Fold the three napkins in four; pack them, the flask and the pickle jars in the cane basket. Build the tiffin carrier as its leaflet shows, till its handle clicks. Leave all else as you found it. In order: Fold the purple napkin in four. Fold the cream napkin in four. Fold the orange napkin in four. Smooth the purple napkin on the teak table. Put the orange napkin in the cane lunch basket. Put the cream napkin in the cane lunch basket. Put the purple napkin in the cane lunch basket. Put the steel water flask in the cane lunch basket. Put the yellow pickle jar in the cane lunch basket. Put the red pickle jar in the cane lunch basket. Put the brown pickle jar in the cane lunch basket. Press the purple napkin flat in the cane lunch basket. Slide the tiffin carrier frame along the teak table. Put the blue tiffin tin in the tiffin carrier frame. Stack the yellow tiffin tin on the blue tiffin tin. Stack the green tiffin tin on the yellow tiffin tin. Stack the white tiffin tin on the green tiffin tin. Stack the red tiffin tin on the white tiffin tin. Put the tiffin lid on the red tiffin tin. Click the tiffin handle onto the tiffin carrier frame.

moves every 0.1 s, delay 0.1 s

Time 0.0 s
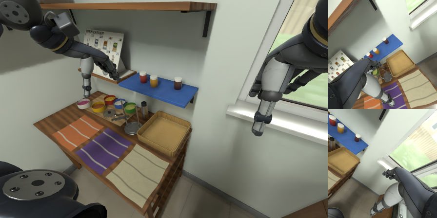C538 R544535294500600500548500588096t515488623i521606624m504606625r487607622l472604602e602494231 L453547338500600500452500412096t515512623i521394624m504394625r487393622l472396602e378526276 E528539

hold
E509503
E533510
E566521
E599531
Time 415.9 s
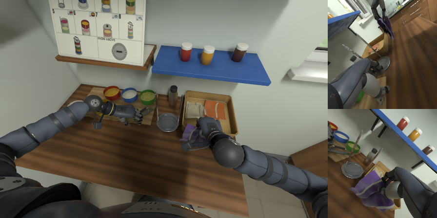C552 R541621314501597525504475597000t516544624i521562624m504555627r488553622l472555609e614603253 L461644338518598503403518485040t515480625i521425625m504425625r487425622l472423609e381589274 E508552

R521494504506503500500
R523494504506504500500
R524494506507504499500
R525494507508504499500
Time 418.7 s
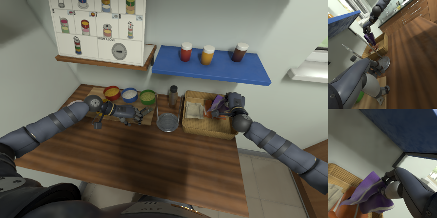C552 R587631363514581558520441578000t516544624i521562624m504555627r488553622l472555609e621595250 L461644338518598503403518485040t515480625i521425625m504425625r487425622l472423609e381589274 E508552

R499509490496500501500
R499508488496500500500
R498509486496500501500
R498509486496500501500
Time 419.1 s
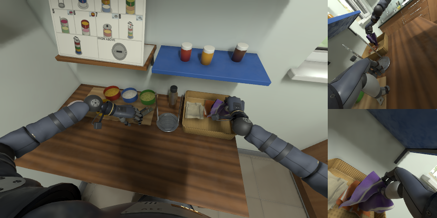C552 R586635358513584552521446582000t516544624i521562624m504555627r488553622l472555609e622595248 L461644338518598503403518485040t515480625i521425625m504425625r487425622l472423609e381589274 E508552

R498509486496500501500
R498510486496500501500e504496495
R498512488495500501500
R499514491494500502500
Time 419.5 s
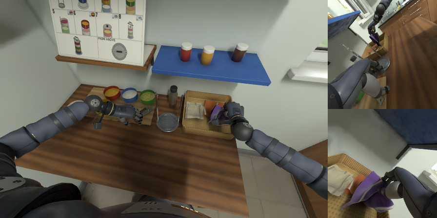C552 R585640352511588547521452585000t516544624i521562624m504555627r488553622l472555609e624594246 L461644338518598503403518485040t515480625i521425625m504425625r487425622l472423609e381589274 E508552

R499516492493500502500
R500516493493500501500
R500515496493500501500
R499513499493500502500
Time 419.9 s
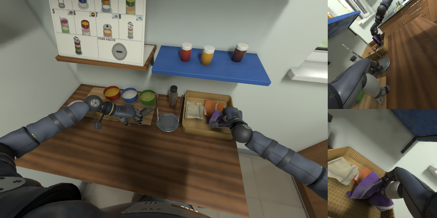C552 R585647349509592538523461589000t516544624i521562624m504555627r488553622l472555609e623594246 L461644338518598503403518485040t515480625i521425625m504425625r487425622l472423609e381589274 E508552

R499512501494500502500
R500512501494500502500
R500511500494500502500
R500510499494500501500
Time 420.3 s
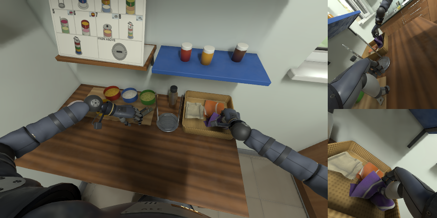C552 R585652349506596529524470593000t516544624i521562624m504555627r488553622l472555609e622595248 L461644338518598503403518485040t515480625i521425625m504425625r487425622l472423609e381589274 E508552

R499509499494500501500
R499509499494500501500
R499508499495500501500
R499507500496500501500
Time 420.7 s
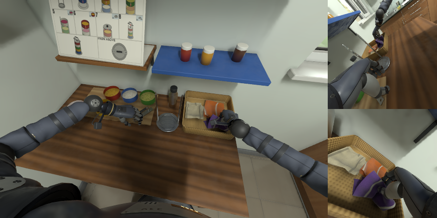C552 R584657348505598521524479595000t516544624i521562624m504555627r488553622l472555609e622595251 L461644338518598503403518485040t515480625i521425625m504425625r487425622l472423609e381589274 E508552

R500507500496500501500
R500506499496500501500
hold
hold
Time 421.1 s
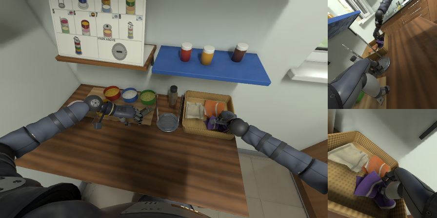C552 R584659348504599516524484596000t516544624i521562624m504555627r488553622l472555609e621595252 L461644338518598503403518485040t515480625i521425625m504425625r487425622l472423609e381589274 E508552

R500500500
hold
hold
R500502500498500501500
R500504499497500501500e501496505
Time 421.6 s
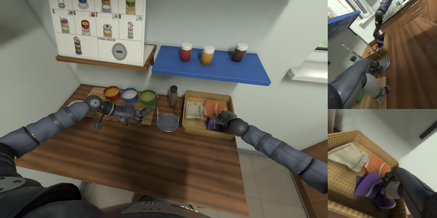C552 R584659348503599515524484596000t516544624i521562624m504555627r488553622l472555609e621595252 L461644338518598503403518485040t515480625i521425625m504425625r487425622l472423609e381589274 E508552

R500505499496499501500
R500505500495499501500
R500507499495500501500
R500507499495500501500
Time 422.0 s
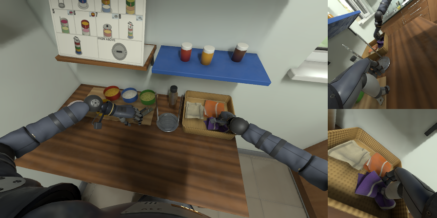C552 R584661347502600509524491597000t516544624i521562624m504555627r488553622l472555609e621594255 L461644338518598503403518485040t515480625i521425625m504425625r487425622l472423609e381589274 E508552

R499508498495500501500
R499508498495500501500
R500508498496500501500
R500506498497500501500
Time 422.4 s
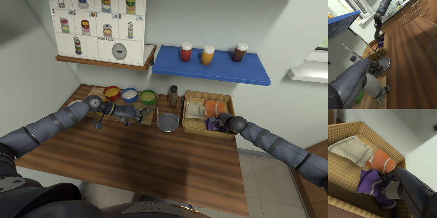C552 R583665346500600501524499597000t516544624i521562624m504555627r488553622l472555609e620594256 L461644338518598503403518485040t515480625i521425625m504425625r487425622l472423609e381589274 E508552

R500504498498500501500
R500501499499500500500
hold
hold
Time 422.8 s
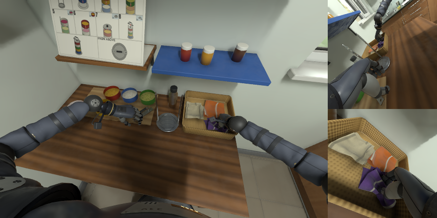C552 R584666346500600499524501597000t516544624i521562624m504555627r488553622l472555609e620594257 L461644338518598503403518485040t515480625i521425625m504425625r487425622l472423609e381589274 E508552

hold
R500500498
R499501496499500500500
R499501495
R499501494499500500500
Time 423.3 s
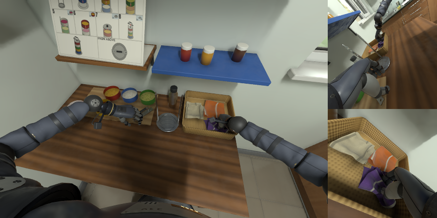C552 R583666345500600498524502597000t516544624i521562624m504555627r488553622l472555609e620594256 L461644338518598503403518485040t515480625i521425625m504425625r487425622l472423609e381589274 E508552

R499500494499500500500
R499500495
R500501497499500501500
R500501499
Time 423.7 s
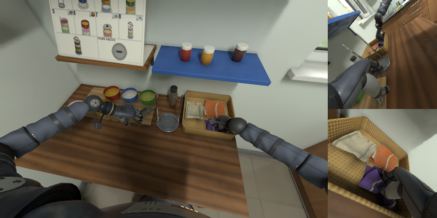C552 R583667342499600497524503597000t516544624i521562624m504555627r488553622l472555609e620594255 L461644338518598503403518485040t515480625i521425625m504425625r487425622l472423609e381589274 E508552

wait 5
R500501500
Rt500512495m500494497r500501500
R500500500t500504498i499496500m500497498r500502500l500502500
R500500501t499493500i500498501m500503499r500506500l500506500
Rt499490500m500505499r500507500l500507500
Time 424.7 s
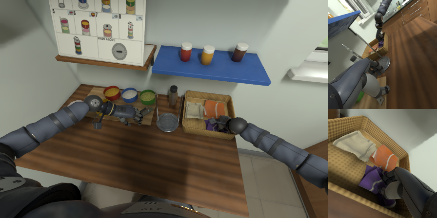C552 R583667343499600496524504597000t516543624i521561625m504555626r488554622l472556609e620594255 L461644338518598503403518485040t515480625i521425625m504425625r487425622l472423609e381589274 E508552

R500501501t499490500m500506499
Rm500503500
Rt500498500
hold
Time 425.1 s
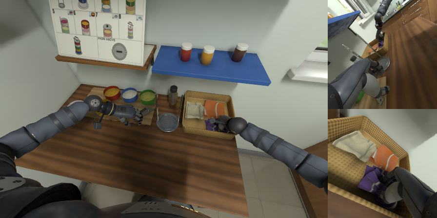C552 R583667343499600497524504597012t515533624i521559625m504560625r488561622l472563609e620594256 L461644338518598503403518485040t515480625i521425625m504425625r487425622l472423609e381589274 E508552

R501501500t500498500i500504500m500503500r500503500l500503500
Ri500505500
R501501501
Ri500504501
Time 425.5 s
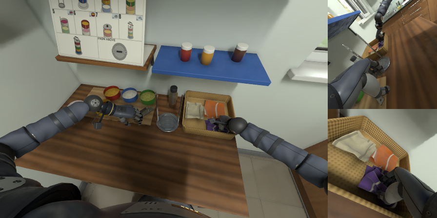C552 R583667343499600497524504597016t515532624i521562625m504562625r488563622l472565609e620594256 L461644338518598503403518485040t515480625i521425625m504425625r487425622l472423609e381589274 E508552

Rt500496501i499507501m500505501r500503500l500503500
hold
R500501501t500494500i499510500m500508500r500505500l500505500
Ri500508500m500507500
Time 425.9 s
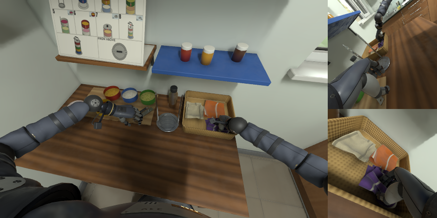C552 R583667343499600497524504597024t515528625i520568625m504567625r487566622l472568609e620594256 L461644338518598503403518485040t515480625i521425625m504425625r487425622l472423609e381589275 E508552

Rt500497500i500507500m500506500
Ri501504501m500504501
R500501501t500496500i501506500m500506500r500503500l500503500
Rt500497500
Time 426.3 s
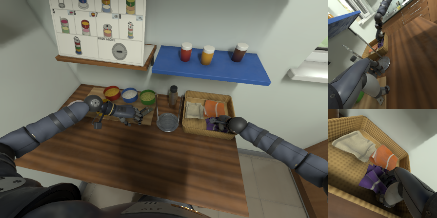C552 R583667344499600497524503597033t515525624i521573625m504572625r487569622l472571609e620594256 L461644338518598503403518485040t515480625i521425625m504425625r487425622l472423609e381589275 E508552

R501501501t500494500i501507500m500507500r500506500l500506500
R501501502t500496500
Ri500504501
Ri500502501
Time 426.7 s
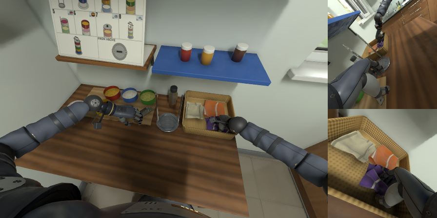C552 R583667344499600497524503597044t515520624i521578626m504578625r487575622l472577609e620594256 L461644338518598503403518485040t515480625i521425625m504425625r487425622l472423609e381589275 E508552

Rt501505499i500499500r500498499l500498500
R500501500t501511498i500496499m500498500
Rt500501500i500499500m500501500
Rt500503500i500497500m500499500r500499500l500499500
Rt500506499i500494500m500497500r500498500l500498500
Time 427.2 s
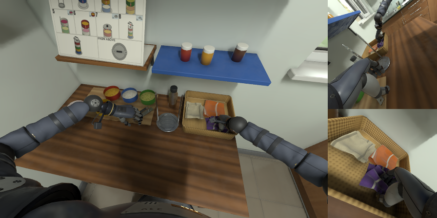C552 R583667344499600497524503597038t515524624i521576625m504578625r487573621l472575609e620594256 L461644338518598503403518485040t515480625i521425625m504425625r487425622l472423609e381589274 E508552

Rt501509498i500493499
Rt500493501i500499500m500497501r500502500l501502500
Ri500503501m500498501
Rt499488502i500504501
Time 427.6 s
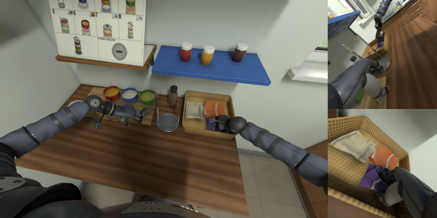C552 R583667344499600497524504597031t516527623i521571625m504575625r487573621l472575609e620594256 L461644338518598503403518485040t515480625i521425625m504425625r487425622l472423609e381589274 E508552

Rt499495500i500504500l500501500
R500498500i500503500
R500492500501500499500
R500486501503500499500
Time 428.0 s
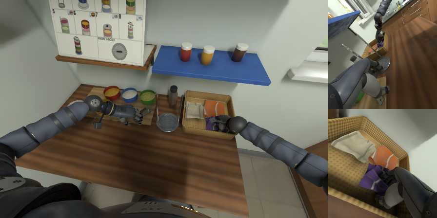C552 R583666344499600497524503597041t515519624i521576625m504574626r487575621l473576609e620594256 L461644338518598503403518485040t515480625i521425625m504425625r487425622l472423609e381589274 E508552

R500482501503500499500i500499500m500501500
R500479500503500499500
R500476501504500499500
R500476499505499499500
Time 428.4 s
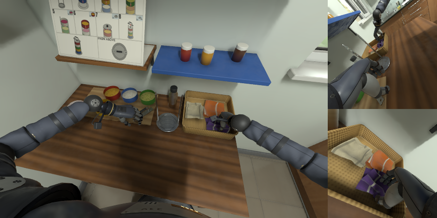C552 R583657344501600503524497597041t515519624i521575625m504574626r487575621l473576609e622591254 L461644338518598503403518485040t515480625i521425625m504425625r487425622l472423609e381589274 E508552

R497476496506498499500
R496475493507497499500
R496474492507496498500
R495477490507495498500
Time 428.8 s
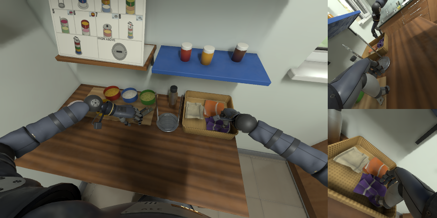C552 R582646343503599513519487597041t515519624i521575625m504574626r487575621l473576609e626588250 L461644338518598503403518485040t515480625i521425625m504425625r487425622l472423609e381589274 E508552

R490482487507494499500
R487486485506494500500e507492489
R485489484505494500500e506493490
R485491484505493500500
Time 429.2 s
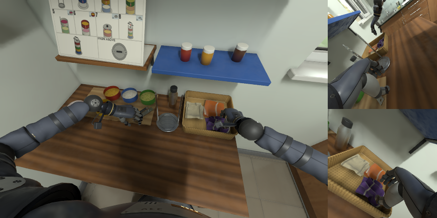C552 R577639337503597522511477597041t515519624i521575625m504574626r487575621l473576609e629585245 L461644338518598503403518485040t515480625i521425625m504425625r487425622l472423609e381589274 E508552

R485492485505494500500
R487492487505494499500
R488493488504495500500
R491494490503496500500
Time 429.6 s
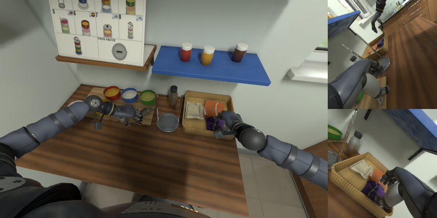C552 R571635331501596530502470595041t515519624i521575625m504574626r487575621l473576609e631584240 L461644338518598503403518485040t515480625i521425625m504425625r487425622l472423609e381589274 E508552

R495497495
hold
R500500500
hold
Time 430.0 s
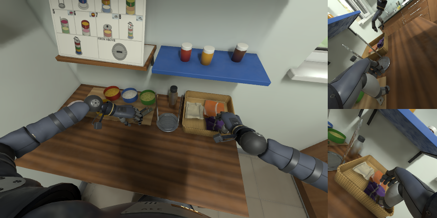C552 R570635330501595531500469595041t515519624i521575625m504574626r487575621l473576609e631584240 L461644338518598503403518485040t515480625i521425625m504425625r487425622l472423609e381589274 E508552

hold
Rt500496501i500506501m500503500r500498500
Rt500485502i501517502m500512501r501484492l501492499
Rt501479501i502523501m501522501r502468472l505471486
Rt501478499i502521498m502521501r502469454l506464468
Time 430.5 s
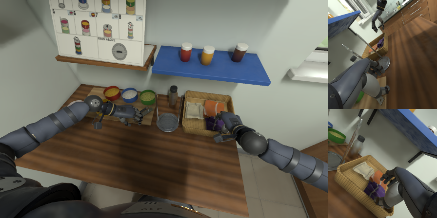C552 R570635330501595531500469595067t515506626i522591628m504586627r488557612l474565607e631584240 L461644338518598503403518485040t515480625i521425625m504425625r487425622l472423609e381589274 E508552

Rt501485498m502519499r502483454l504473458
Rt500488497i501508497m501512498r501496475l502490467
Rt500493499i501507498l500498483
Rr500500498l501500495
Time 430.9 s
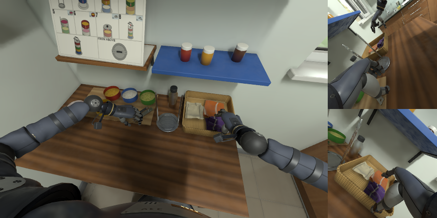C552 R570635330501595531500469595096t515489623i523601626m506605625r490540569l479539564e631584240 L461644338518598503403518485040t515480625i521425625m504425625r487425622l472423609e381589274 E508552

Rl501500498
Rm500501500r500500498l501500498
R499500501500500501500t500502500i500499500m500499500r500500498
R498500504500500505500t500501500l500500498
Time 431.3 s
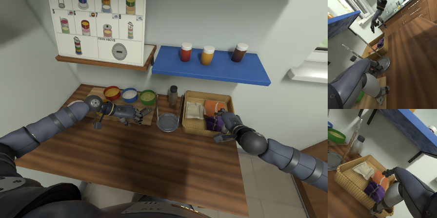C552 R570635330500595531500469595096t515488623i524606624m506606625r490540567l479538562e631584240 L461644338518598503403518485040t515480625i521425625m504425625r487425622l472423609e381589274 E508552

R497499507499501508500t500502501i500498501m500498500
R497498509499501509500
R496498510499501510500t500503501i500498501m500497500l500501499
R496498511499501511500
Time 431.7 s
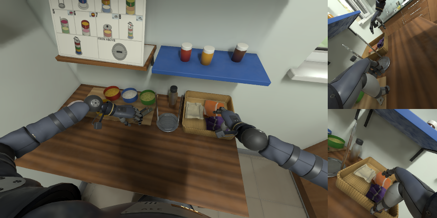C552 R568634333490595530505471595096t515490624i524604625m506604625r490540566l479538560e631584240 L461644338518598503403518485040t515480625i521425625m504425625r487425622l472423609e381589274 E508552

R496498512499501512500t500503500i500498500m500499500
R495498512500502513500t500506502i500498501m500498501l500500499
R495498512500502513500t499503500i500497500m500496500l500499500
R495498512499501513500t500504501i500499500m500497500l500500499
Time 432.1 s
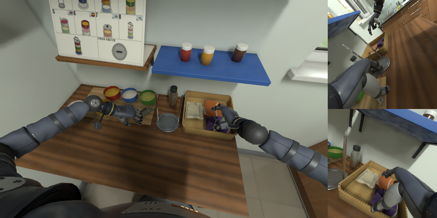C552 R565633339471591529513473596090t515495625i524600626m506601626r490540566l479539559e630585242 L461644338518598503403518485040t515480625i521425625m504425625r487425622l472423609e381589274 E508552

R495498513499501514500t500498500i500501500m500500499l501500500
R494498514499502515500t500499500i500501500m500499500e498502507
R494498514499502515500t500505500i500497500m500497500r500500499l500500499
R494498515499502515500t500503499m500494500r500501500l500500501
